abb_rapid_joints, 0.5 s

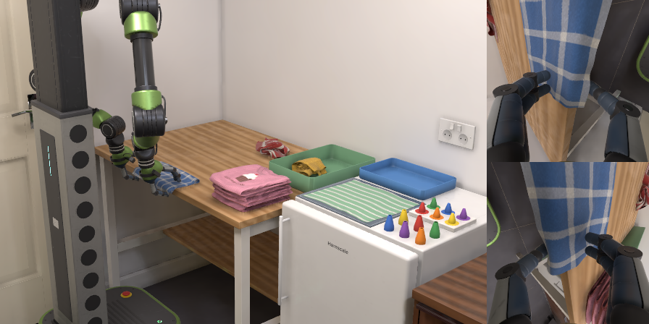R joints -64 -33 102 -6 -67 66, 249 -102 2, 72 0 -70, 70 0 72, 52, tips 0 -35 145, 12 34 147, -12 34 147. L joints -62 -35 103 -6 -65 65, 247 119 2, 72 0 -69, -69 0 -72, 52, tips 0 35 145, 12 -34 147, -12 -34 146. Torso joints 757. Base. Camera -1058 -2208 956, 58 74 -33, 78 -62 0
T_ROB_R: MoveAbsJ [-64.3,-33.2,102.4,-5.9,-66.8,66.5], vmax, fine, tool0;
T_ROB_R: g_MoveTo 52.1;
T_ROB_R: Set_thumb [0.0,-35.2,145.4];
T_ROB_R: Set_index [11.5,33.9,146.7];
T_ROB_R: Set_middle [-11.5,34.0,146.5];
T_ROB_L: MoveAbsJ [-62.3,-35.4,103.3,-6.1,-65.2,65.0], vmax, fine, tool0;
T_ROB_L: g_MoveTo 52.2;
T_ROB_L: Set_thumb [0.0,35.2,145.4];
T_ROB_L: Set_index [11.5,-34.1,146.6];
T_ROB_L: Set_middle [-11.5,-34.2,146.4];
Set_torso [757.2];
Set_base [0.0,0.0,0.0];

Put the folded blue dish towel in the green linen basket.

T_ROB_R: MoveAbsJ [-66.6,-33.9,103.5,-6.0,-67.4,68.8], vmax, fine, tool0;
T_ROB_R: g_MoveTo 34.9;
T_ROB_R: Set_thumb [0.0,-25.9,145.4];
T_ROB_R: Set_index [11.5,24.8,146.8];
T_ROB_R: Set_middle [-11.5,24.9,146.6];
T_ROB_L: MoveAbsJ [-65.1,-36.0,104.4,-6.3,-66.0,67.8], vmax, fine, tool0;
T_ROB_L: g_MoveTo 35.0;
T_ROB_L: Set_thumb [0.0,25.9,145.5];
T_ROB_L: Set_index [11.5,-24.9,146.7];
T_ROB_L: Set_middle [-11.5,-25.0,146.5];
